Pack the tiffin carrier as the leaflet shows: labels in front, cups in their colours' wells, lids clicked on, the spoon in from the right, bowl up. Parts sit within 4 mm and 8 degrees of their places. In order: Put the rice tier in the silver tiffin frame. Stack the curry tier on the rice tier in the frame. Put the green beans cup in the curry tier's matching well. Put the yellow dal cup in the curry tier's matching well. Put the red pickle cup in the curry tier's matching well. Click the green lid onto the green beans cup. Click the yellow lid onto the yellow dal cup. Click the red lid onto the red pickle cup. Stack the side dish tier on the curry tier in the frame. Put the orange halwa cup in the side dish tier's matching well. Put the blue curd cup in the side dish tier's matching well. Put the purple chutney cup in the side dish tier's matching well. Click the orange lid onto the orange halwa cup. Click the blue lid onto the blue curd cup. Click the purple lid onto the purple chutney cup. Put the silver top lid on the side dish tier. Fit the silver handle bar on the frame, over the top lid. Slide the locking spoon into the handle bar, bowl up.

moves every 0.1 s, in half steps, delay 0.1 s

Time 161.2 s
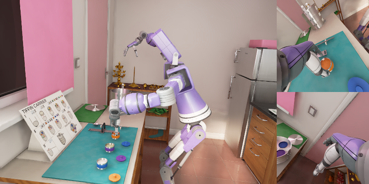C514 R488536744500600500401500511096t515488623i521606624m504606625r487607622e579517753 L475642554500600500516500401041t515491625i515415626m506456575r490460566e544572521

L500518500
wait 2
Lt500498500i500502500
Lt500493500i500508500
Lt500499500i500504500
Lt500494500i500505500m500500499r500500499
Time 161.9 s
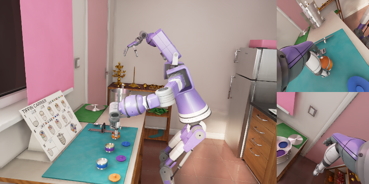C514 R488535744500600500401500511096t515488623i521606624m504606625r487607622e579517753 L475645554500600500516500401037t515489625i515417626m506456575r490460566e543573521

Lt499500500
Lt500497500i500505500
Lt500497500i500505500
Lt500496500i500501500
Lt500494499i500506499
Lt501486498i501515497m500500497r500500497
Lt501479496i502523495
Lm500500497r500500497
